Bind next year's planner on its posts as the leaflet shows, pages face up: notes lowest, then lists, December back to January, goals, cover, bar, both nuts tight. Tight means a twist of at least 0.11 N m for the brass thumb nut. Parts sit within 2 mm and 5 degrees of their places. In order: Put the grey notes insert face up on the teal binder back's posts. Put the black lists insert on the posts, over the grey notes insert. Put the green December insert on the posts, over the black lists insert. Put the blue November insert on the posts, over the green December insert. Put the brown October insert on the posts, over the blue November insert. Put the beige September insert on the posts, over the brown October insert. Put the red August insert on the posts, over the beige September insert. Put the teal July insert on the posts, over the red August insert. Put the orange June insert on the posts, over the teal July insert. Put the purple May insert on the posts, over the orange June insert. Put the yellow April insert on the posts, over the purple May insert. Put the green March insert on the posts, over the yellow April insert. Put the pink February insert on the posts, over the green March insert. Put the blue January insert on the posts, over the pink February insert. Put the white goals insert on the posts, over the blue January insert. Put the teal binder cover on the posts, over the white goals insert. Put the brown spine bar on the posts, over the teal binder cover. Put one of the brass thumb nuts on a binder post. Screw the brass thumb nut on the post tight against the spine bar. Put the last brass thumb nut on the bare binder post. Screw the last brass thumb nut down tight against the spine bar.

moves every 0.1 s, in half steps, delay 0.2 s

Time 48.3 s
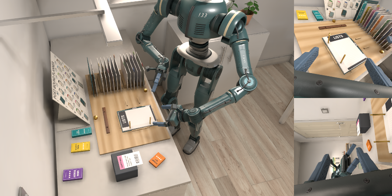C546 R521743508477500403481598504053e500745630 L525765473420546540541492591110e633715481

R494394465490464506466e426436469
R493400471490466506500e431430472
R493410480491468509500
R491420491494468511500
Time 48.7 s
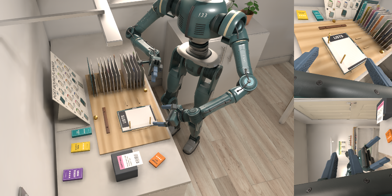C546 R520721501503492400477597492017e485731623 L525765473420546540541492591110e633715481

R490434501498470512500
R489448512499474515500
R488462523499476518500
R486474534500478521500
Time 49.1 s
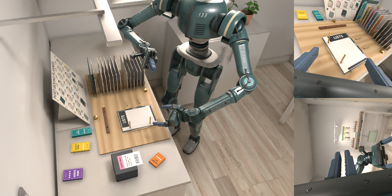C546 R518706501525491404471594484010e474716623 L525765473420546540541492591110e633715481

R485486544502480522500
R484500555505482525500
R480514566505484528500
R480526575506486531500
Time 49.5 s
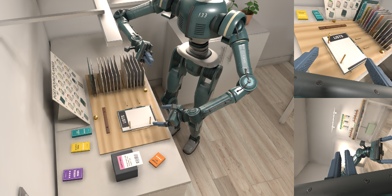C546 R515703510540498408459589480010e469705632 L525765473420546540541492591110e633715481

R478540586507490533500
R477546592509490534500
R477554597509492534500
R476556599509492534500
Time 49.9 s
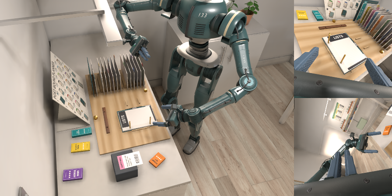C546 R510711528546512412441578480010e470696650 L525765473420546540541492591110e633715481

R474556599510492537500
R474554599510492537500
R474554599510490537500
R474554599511490535500
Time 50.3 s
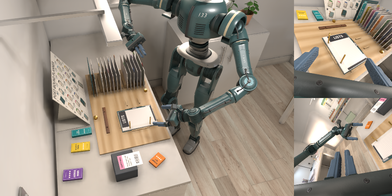C546 R505722549545530416423561481010e477688668 L525765473420546540541492591110e633715481

R474556599511492535500
R473556601509492534500
R471554600508492536500
R471554600510492537500
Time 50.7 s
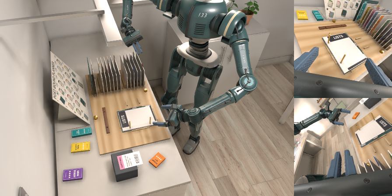C546 R499734570539546421411541480010e487675681 L525765473420546540541492591110e633715481

R471554600511492535500
R471554600511492535500e547466530
R472552598509492534500e547474530
R474554595505492532500
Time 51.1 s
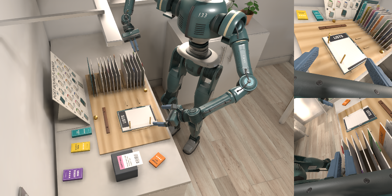C546 R493745591529561426404518477010e497665688 L525765473420546540541492591110e633715481

R475558584501494523500
R479558568495496513500
R485550549490498506500
R493536530490500501500
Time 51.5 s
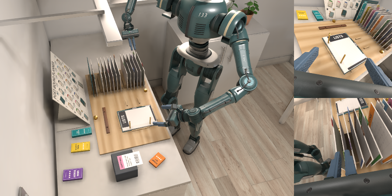C546 R488757609521565427404501473010e504666693 L525765473420546540541492591110e633715481

R498518512494500499500
R498506504
hold
R500500500
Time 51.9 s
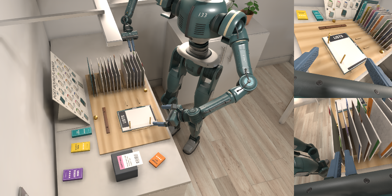C546 R487762612521561424404500473010e504670693 L525765473420546540541492591110e633715481

R502502496
R501506494
R503512486
R506520476
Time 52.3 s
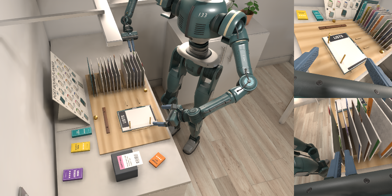C546 R487762612521562424404500473010e503670693 L525765473420546540541492591110e633715481

R509524471503500499500
R507522474
R505516482500500500500
hold
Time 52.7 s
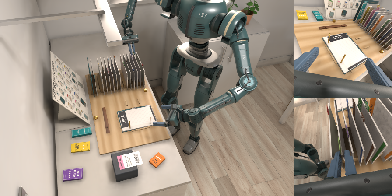C546 R488767607522562425404501473010e498674690 L525765473420546540541492591110e633715481

R501502498
hold
R500500500500500500490
hold
hold
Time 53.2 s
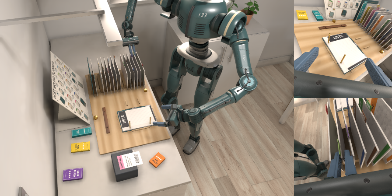C546 R489768606521562425404500473009e497674690 L525765473420546540541492591110e633715481

hold
hold
hold
R501484498498500499500
R501464498494500499500
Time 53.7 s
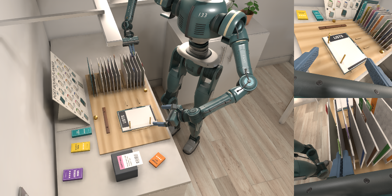C546 R489768606521562425404500473003e497674690 L525765473420546540541492591110e633715481

R502432496490500497500
R501406494486500497500
R501390494482500495500
R501384494481500494500
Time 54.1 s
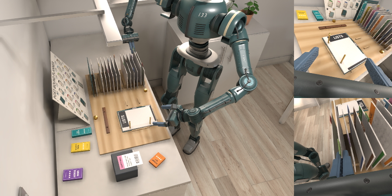C546 R489755605522557421404500473003e504669693 L525765473420546540541492591110e633715481

R501382494481500494500
R502384492481500494500
R500388487481502494500
R498394478481502492500
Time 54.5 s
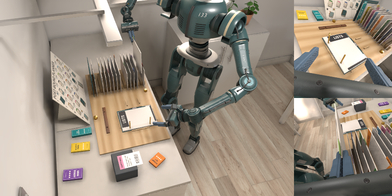C546 R489730604524546414404500473003e516662698 L525765473420546540541492591110e633715481

R495410463483504489500
R491430445485506485500
R485452422489508483500
R481468405490510481500
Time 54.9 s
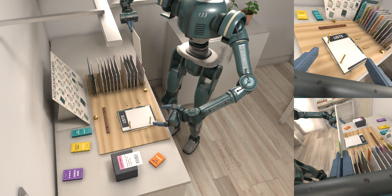C546 R488711597525534409403505475003e519661699 L525765473420546540541492591110e633715481

R479480396492512477500
R478484390493512476500
R477486387494512477500
R477486387494514478500
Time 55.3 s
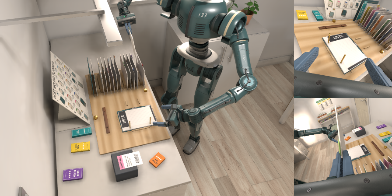C546 R484706575523525406404519482003e502668692 L525765473420546540541492591110e633715481

R477488387494514478500
R477488387493512476500
R475488386493512476500
R475486386494514477500
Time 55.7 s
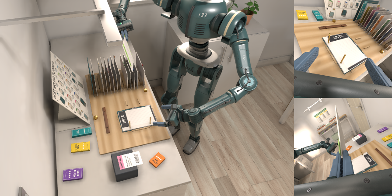C546 R480703552518518403407535489003e484678678 L525765473420546540541492591110e633715481

R475486386494514477500
R476486389492514477500
R479494396492514477500
R486500404494514477500
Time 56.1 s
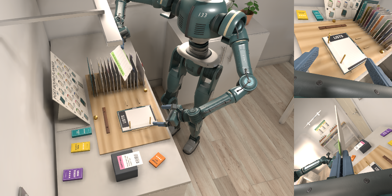C546 R475700528512511401414550495003e472687658 L525765473420546540541492591110e633715481

R492510414494514477500
R500518425494516477500
R505526437494518477500e499556438
R512532448494518477500e508566447
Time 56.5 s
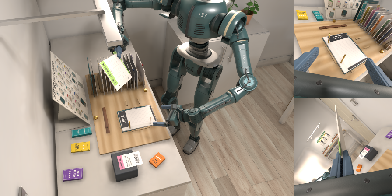C546 R473702510504506400423564501003e467692640 L525765473420546540541492591110e633715481

R519544460493518476500e517576457
R525548470492518477500
R533560481492520477500
R541566492493520476500
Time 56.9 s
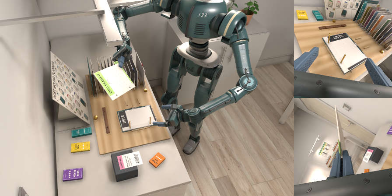C546 R477710501491502400436577507003e470707630 L525765473420546540541492591110e633715481

R550574504493520476500
R552578512493522476500
R558586520493522476500
R560588523493522476500e581586505
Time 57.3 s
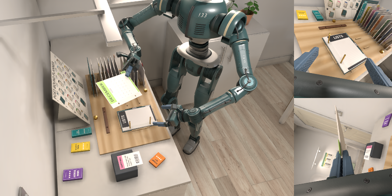C546 R486725501476500403453587512003e481727628 L525765473420546540541492591110e633715481

R561590526493522476500e586576505
R559590525493524476500e588568505
R560592523494522477500
R562590524494522477500
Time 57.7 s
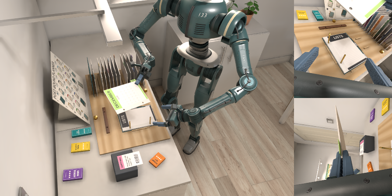C546 R499744506459501409472595514003e499743629 L525765473420546540541492591110e633715481

R561590526493522476500
R557588524494520478500
R543580514495516484500
R526566503498510487500
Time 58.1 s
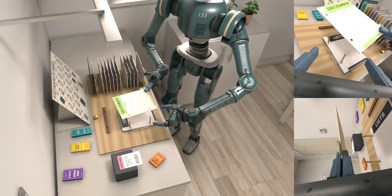C546 R511763512446505416491599512003e518753629 L525765473420546540541492591110e633715481

R512548495
R504532493499502497500
R500516496
hold
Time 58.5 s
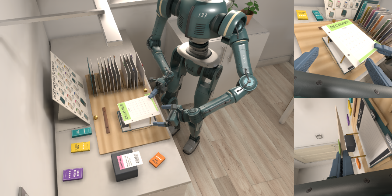C546 R515774511442507419497599511003e524755626 L525765473420546540541492591110e633715481

hold
hold
R500498500499504502500
R501498498499508502500
R501498498499510502500
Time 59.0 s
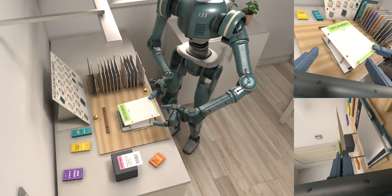C546 R515775511441507420497599511003e524755626 L525765473420546540541492591110e633715481

R500500500499512502500
R499500502499508502500
hold
hold
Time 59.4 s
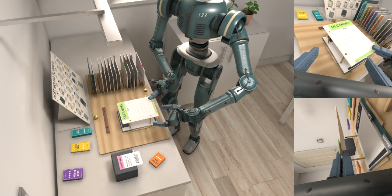C546 R515775511435506424497599511003e528755623 L525765473420546540541492591110e633715481

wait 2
R500500500
R500502500
R501506498
R501508498
R500510500
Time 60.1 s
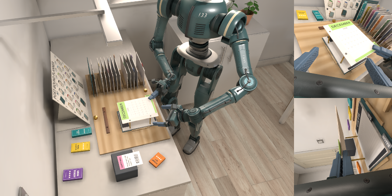C546 R515775511435506424497599511003e528755623 L525765473420546540541492591110e633715481

R500512500
R500512500
R500512500
hold
